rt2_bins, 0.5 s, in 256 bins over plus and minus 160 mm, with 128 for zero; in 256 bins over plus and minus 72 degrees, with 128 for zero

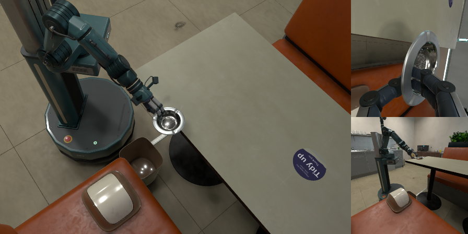R 448 -318 827, 71 -41 -57, 50 -28 82, 0, tips 0 -6 120, 10 6 123, -10 6 123. Camera 489 -858 1847, 2 47 -88, 99 11 8

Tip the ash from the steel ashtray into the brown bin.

0 69 83 107 127 126 119 255 128 128 128 128 128 128 128 128 128
